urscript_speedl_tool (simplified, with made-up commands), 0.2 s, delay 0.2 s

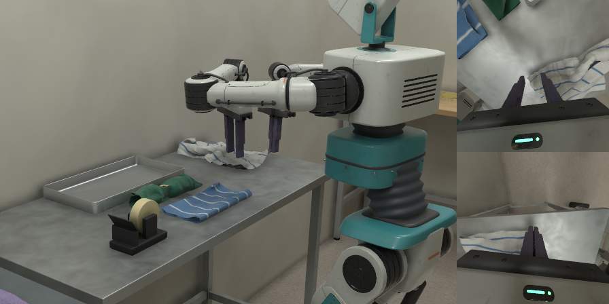R 174 593 2097, -2 100 -3, 70 -1 -72, 2. L 39 555 1917, 6 99 10, -54 -5 84, 44. Base. Camera 1446, 1 28 96, 100 -3 0

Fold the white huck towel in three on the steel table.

right: speedl(in_tool([0.000, 0.000, 0.000, 0.00, 0.00, 0.00]), a=5)
right: rq_move(249)
left: speedl(in_tool([-0.023, -0.005, 0.014, 0.05, 0.13, -0.55]), a=5)
left: rq_move(167)
set_base([0.000, 0.000, 0.00])
